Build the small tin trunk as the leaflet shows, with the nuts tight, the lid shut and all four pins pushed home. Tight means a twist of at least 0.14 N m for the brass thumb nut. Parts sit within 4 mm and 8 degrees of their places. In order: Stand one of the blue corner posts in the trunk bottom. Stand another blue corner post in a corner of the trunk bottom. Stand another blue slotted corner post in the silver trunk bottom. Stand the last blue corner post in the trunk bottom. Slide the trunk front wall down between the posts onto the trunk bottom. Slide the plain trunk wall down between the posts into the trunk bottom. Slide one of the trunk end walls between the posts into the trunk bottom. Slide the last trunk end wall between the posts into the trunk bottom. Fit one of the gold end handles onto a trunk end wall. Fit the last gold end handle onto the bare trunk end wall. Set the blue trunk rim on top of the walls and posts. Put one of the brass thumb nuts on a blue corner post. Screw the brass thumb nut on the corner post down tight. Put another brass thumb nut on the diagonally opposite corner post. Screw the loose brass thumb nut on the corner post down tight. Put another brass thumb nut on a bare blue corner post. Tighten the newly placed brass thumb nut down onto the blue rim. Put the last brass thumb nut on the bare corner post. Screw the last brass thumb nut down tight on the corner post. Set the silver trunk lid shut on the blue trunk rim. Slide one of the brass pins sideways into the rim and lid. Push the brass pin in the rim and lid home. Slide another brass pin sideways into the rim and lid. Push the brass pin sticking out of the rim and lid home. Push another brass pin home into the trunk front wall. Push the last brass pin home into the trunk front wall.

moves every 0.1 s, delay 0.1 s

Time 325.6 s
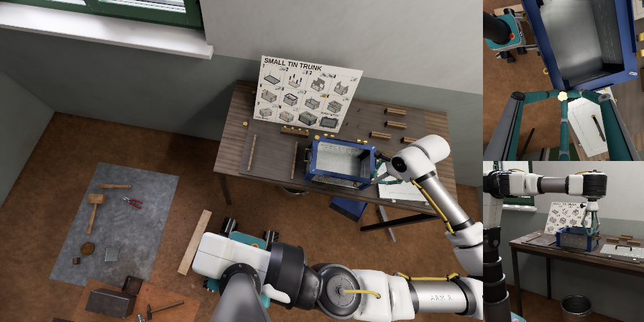C569 R632727319500600499587500549013t500485699i510508698m492508698e645651229

R498498499500498500500
Rt500522492i477487490m516473488
hold
Ri479486490
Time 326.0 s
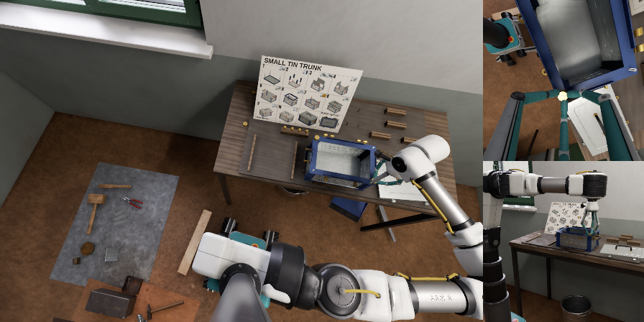C569 R632727319500600499588501547013t500485699i509508698m491507698e645652229

hold
R498498499500499500500t500518494i484488493m517483491
R498498499500493500500t500507498i494495498m505492497
R498498499500486500500t500499500i500501500m499500500
R498498499500486500500i501500500
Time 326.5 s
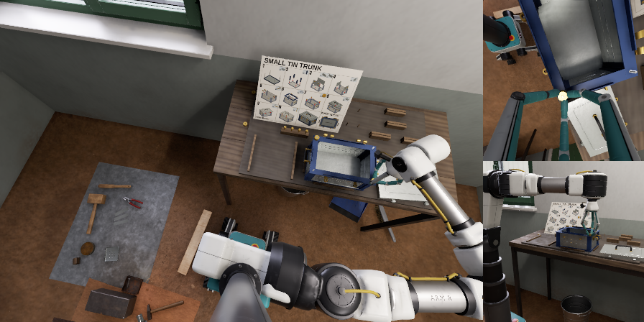C569 R632727319499600499587501550014t500485699i510508699m491507699e645652229

Rt500498500i502500500m498500500
Rt500498500i502500500m498500500
Rt500497500
Rt500499500
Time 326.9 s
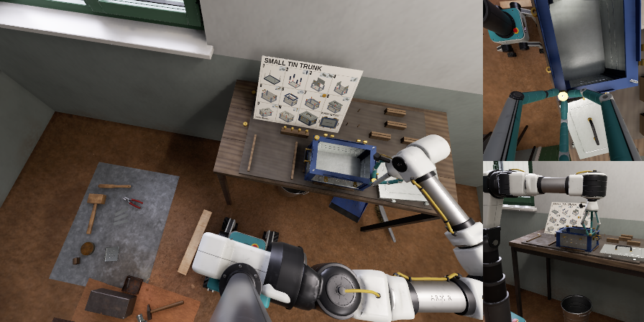C569 R631727319499600499580501560020t500482699i512510699m488508699e645652229

Rt500501500
hold
R499498500t500500499i501501500m499501500
R499490500t500499500
R498481500i503501500m496502500
R491477504500498499500t500499501i504500500
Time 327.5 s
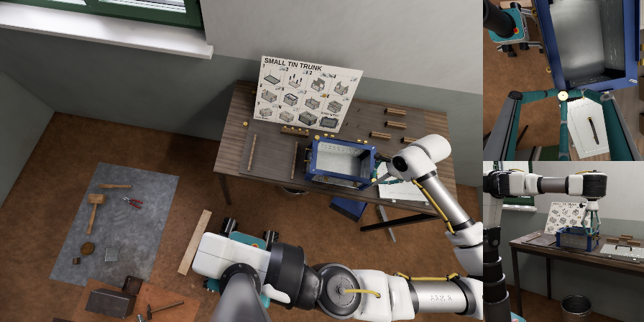C569 R632726319499600499580501560022t500481699i513511699m487509699e645652229

R483479509500496499500t500499500m497501500
R470487517500493500500t500499500i503500500m498500500
R461493525500490500500
R452498530500486500500e498498540
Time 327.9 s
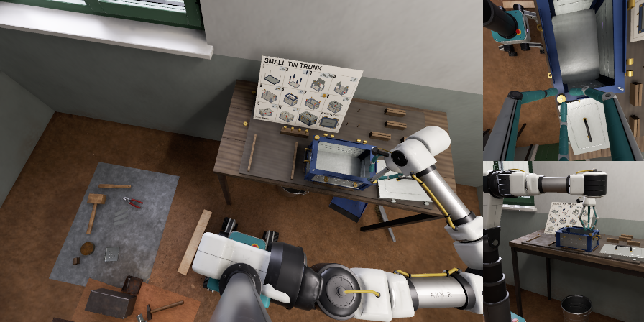C569 R626720323500600499577500564028t500480699i517511699m483510699e645651233

R447501533500483500500e496499545
R446501533500480500500e494498546
R447502532500479500500
R450501531501478500500
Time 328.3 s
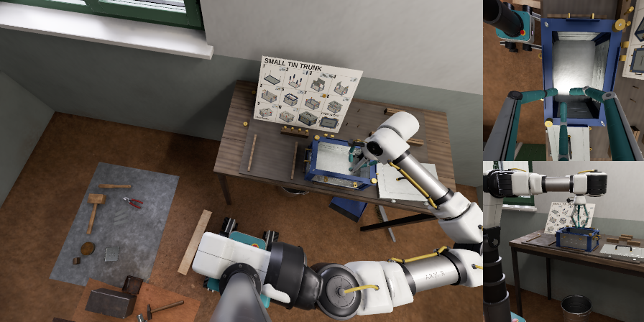C569 R608721335500600499562501579028t500480699i518511699m482510699e644651249

R452501530501478501500
R454501528501478501500
R455501527500478500500e485500541
R457501526500478500500
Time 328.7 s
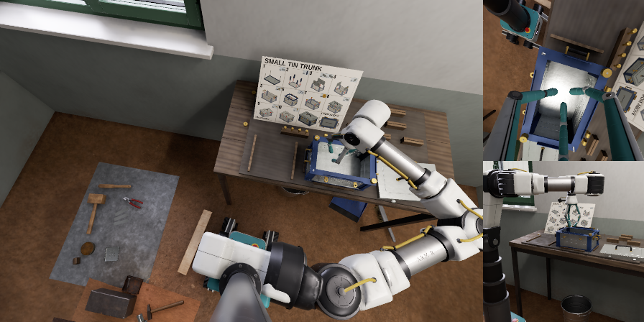C569 R592721345500600500539500592028t500480699i518511699m482510699e640652265

R458501526500478500500
R459500525501478500500
R459501525501478500500
R460501524501478500500
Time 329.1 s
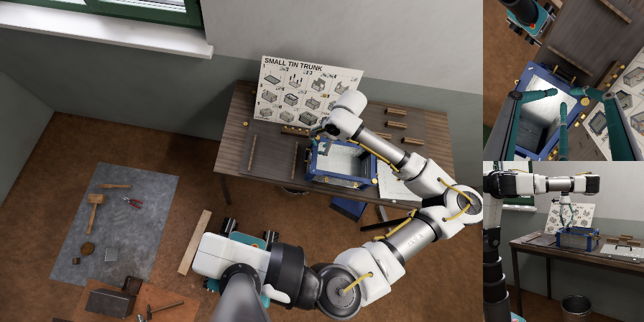C569 R578721354500600499513500599028t500480699i518511699m482510699e633651279

R460501524500478501500
R460501524500478500500e476500532
R460500524500478500500e474499532
R460500524501478500500e472499532
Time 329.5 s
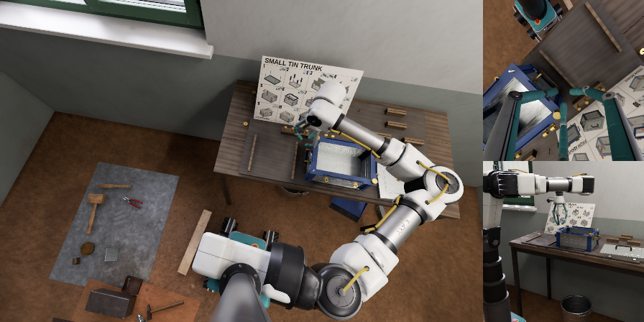C569 R564723362500600499486501599028t500480699i518511699m482510699e625652292

R459501524501478500500e472501530
R459501525501478500500
R459501525501477500500
R458501526500477500500
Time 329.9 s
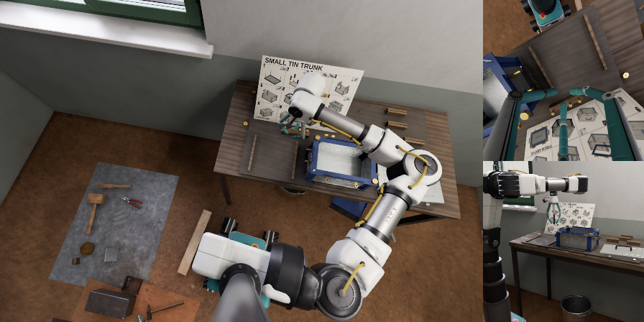C569 R550722371500600500460500592028t500480699i518511699m482510699e614651303

R456501526500478500500
R455502528500478500500
R453502529501478500500e456500526
R451504530501478500500e452501525
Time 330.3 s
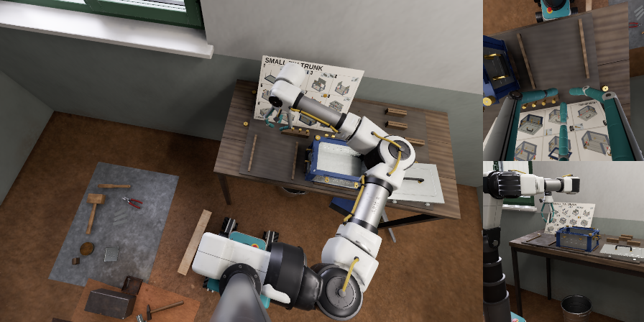C569 R536723381500600499437501577028t500480699i518511699m482510699e601652313

R448507532501478500500e445503525
R447514532501480500500e442508523
R448520533501482500500e438511520
R454528529501485500500e441515515
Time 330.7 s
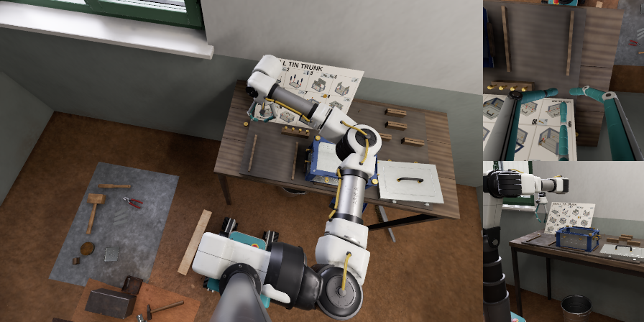C569 R519727392500600499419501559028t500480699i518511699m482510699e582653322

R461535524501488500500e446519510
R472540517501492500500e458521505
R481540511501495500500
R490534505
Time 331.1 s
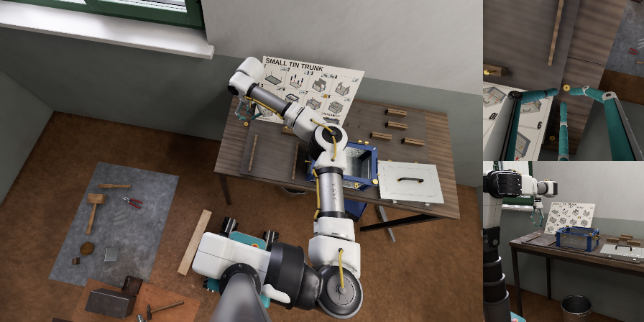C569 R506740400500600499412501547028t500480699i518511699m482510699e563659326

R495526502501499500500
R498515500
hold
hold
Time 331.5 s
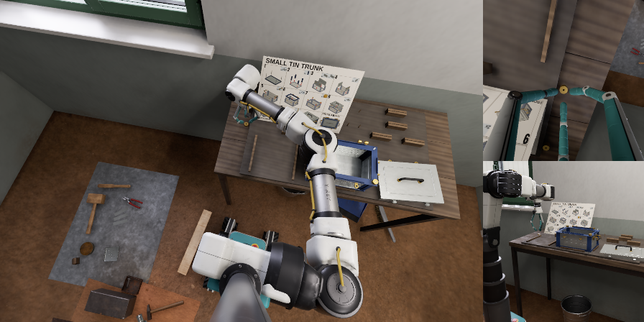C569 R505749401500600500411500545028t500480699i518511699m482510699e558664326

hold
R500509498
R499519498
R499525498
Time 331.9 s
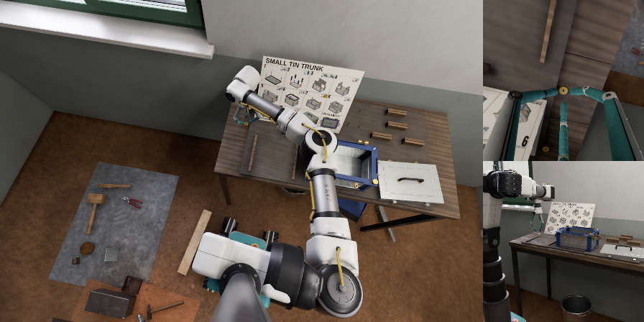C569 R505751401500600500411500546028t500480699i518511699m482510699e558665326

R498521499
R499513498501500500500
Rt500499501
R499508499
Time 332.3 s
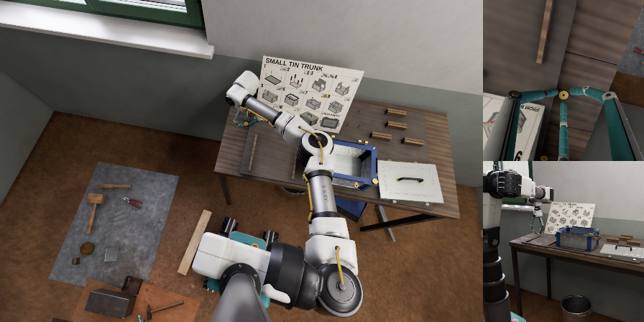C569 R505756402501600501411500546028t500481698i518511699m482510699e556669327

Rt500497502
Rt500497503
R498506500t500496503
R498498499
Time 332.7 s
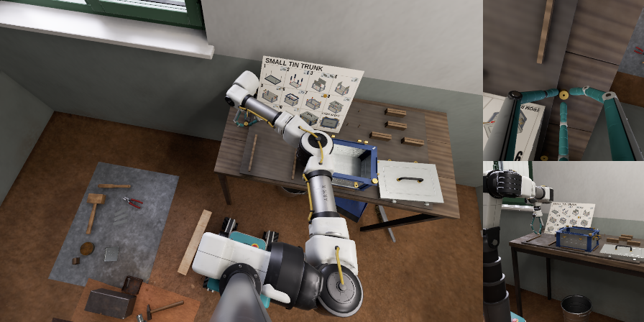C569 R505756402501600501411501546027t500481698i518511699m482510699e556669327

R498489499500499501500t500495503
R499481499500498501500
R500475499500496501500t500498500e508485501
R500479498500489501500t500502498
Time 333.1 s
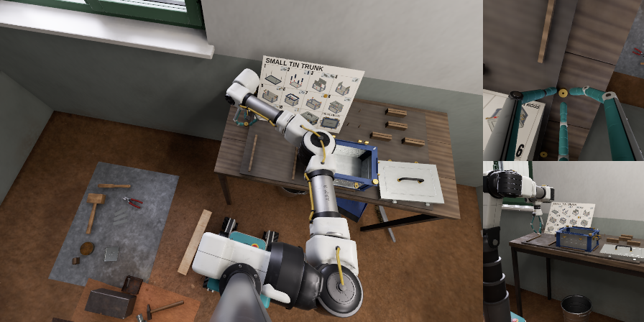C569 R505752401500600500410500544031t500476701i518511699m482510699e557667326

R499487498500482500500
R499492499500474500500t500502499
R498494499500468500500
R499495499500466500500
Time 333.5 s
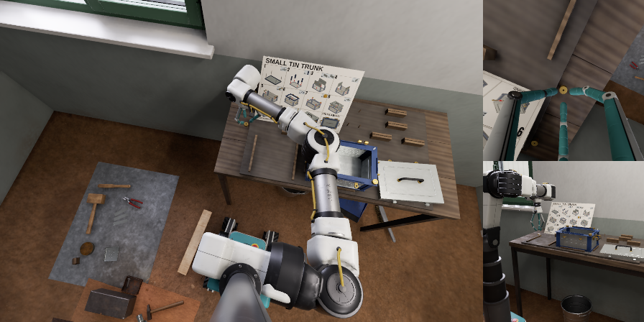C569 R505747401500600500403500523029t500479699i518511699m482510699e559664326

R499497499500467500500
R499499499500470499500
R499502499500473499500e496497500
R499505499500479499500
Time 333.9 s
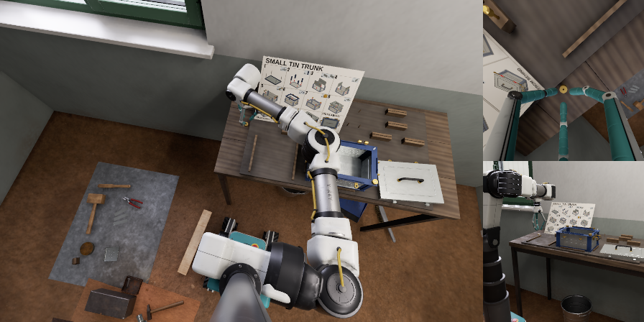C569 R505747401500600500401500484029t500479699i518511699m482510699e559663326

R499506499500485500500
R499504500
R499502499
hold
